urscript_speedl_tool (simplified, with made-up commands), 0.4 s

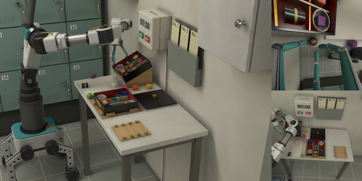R -134 990 2490, -3 96 -27, -100 0 9, 34, tips 0 -44 199, 11 6 199, -11 6 199. Base. Camera 1047, 0 43 90, 100 0 0

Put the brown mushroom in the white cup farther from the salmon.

speedl(in_tool([0.004, 0.001, 0.079, 0.00, 0.02, 0.00]), a=5)
rq_move(205)
set_thumb([0.000, 0.000, 0.000])
set_index([0.000, 0.000, 0.000])
set_middle([0.000, 0.000, 0.000])
set_base([0.000, 0.000, 0.000])
